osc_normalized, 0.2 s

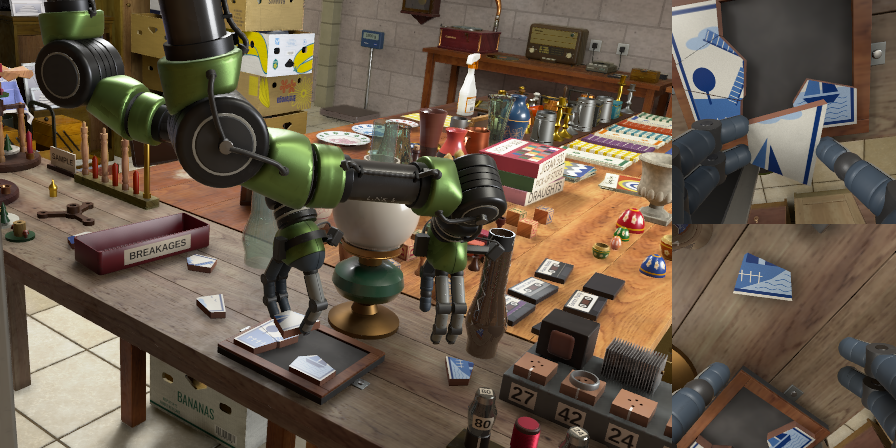R 504 -256 893, 0 0 -100, -39 -92 0, 78, tips 0 -48 145, 12 47 147, -12 47 147. L 327 -140 876, -1 1 -100, 14 -99 -1, 46, tips 0 31 145, 12 -33 147, -12 -30 146. Base. Camera -172 -964 1380, 53 78 -34, 84 -53 9

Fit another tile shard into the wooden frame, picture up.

[0.000, 0.000, 0.000, 0.000, 0.000, 0.000, -0.25, 0.000, 0.000, 0.000, 0.000, 0.000, 0.000, 0.000, 0.000, 0.000, 0.201, -0.059, -0.132, 0.004, 0.001, 0.154, 0.52, 0.000, 0.000, 0.000, 0.000, 0.000, 0.000, 0.000, 0.000, 0.000, 0.000, 0.000, 0.000]
